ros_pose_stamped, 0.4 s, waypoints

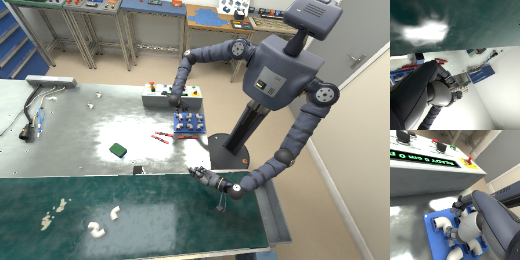R 318 -402 79, 5 -3 -100, -100 -3 -5, 32, tips 15 23 124, 24 69 125, 6 70 126, -10 40 65, -21 39 58. L 648 -6 266, 22 -91 35, -1 36 93, 0, tips 15 -36 125, 16 -58 126, 7 -44 74, -10 -40 66, -21 -40 59. Base. Camera 899 121 1011, -48 -30 -83, -67 73 13
right_pose: {position: {x: 0.3180, y: -0.4022, z: 0.0790}, orientation: {x: -0.718, y: 0.695, z: -0.031, w: 0.007}}
right_gripper: {position: 0.0318}
right_thumb: {thumb_x: 0.0148, thumb_y: 0.0229, thumb_z: 0.1241}
right_index: {index_x: 0.0242, index_y: 0.0690, index_z: 0.1252}
right_middle: {middle_x: 0.0061, middle_y: 0.0704, middle_z: 0.1258}
right_ring: {ring_x: -0.0097, ring_y: 0.0403, ring_z: 0.0645}
right_little: {little_x: -0.0211, little_y: 0.0392, little_z: 0.0584}
left_pose: {position: {x: 0.6481, y: -0.0060, z: 0.2661}, orientation: {x: 0.564, y: 0.090, z: 0.066, w: 0.818}}
left_gripper: {position: 0.0000}
left_thumb: {thumb_x: 0.0149, thumb_y: -0.0362, thumb_z: 0.1249}
left_index: {index_x: 0.0160, index_y: -0.0579, index_z: 0.1258}
left_middle: {middle_x: 0.0066, middle_y: -0.0437, middle_z: 0.0740}
left_ring: {ring_x: -0.0099, ring_y: -0.0399, ring_z: 0.0660}
left_little: {little_x: -0.0211, little_y: -0.0395, little_z: 0.0591}
base: {forward: 0.0000, left: 0.0000, turn_left: 0.000}

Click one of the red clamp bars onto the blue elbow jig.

right_pose: {position: {x: 0.3177, y: -0.4013, z: 0.0842}, orientation: {x: -0.718, y: 0.695, z: -0.030, w: 0.006}}
right_gripper: {position: 0.0316}
right_thumb: {thumb_x: 0.0148, thumb_y: 0.0225, thumb_z: 0.1240}
right_index: {index_x: 0.0242, index_y: 0.0691, index_z: 0.1252}
right_middle: {middle_x: 0.0061, middle_y: 0.0694, middle_z: 0.1248}
right_ring: {ring_x: -0.0097, ring_y: 0.0403, ring_z: 0.0652}
right_little: {little_x: -0.0212, little_y: 0.0392, little_z: 0.0596}
left_pose: {position: {x: 0.6483, y: -0.0060, z: 0.2660}, orientation: {x: 0.564, y: 0.090, z: 0.066, w: 0.818}}
left_thumb: {thumb_x: 0.0149, thumb_y: -0.0363, thumb_z: 0.1249}
left_middle: {middle_x: 0.0066, middle_y: -0.0438, middle_z: 0.0741}
left_ring: {ring_x: -0.0100, ring_y: -0.0398, ring_z: 0.0660}
left_little: {little_x: -0.0208, little_y: -0.0395, little_z: 0.0592}
base: {forward: -0.0001, left: 0.0000, turn_left: 0.000}
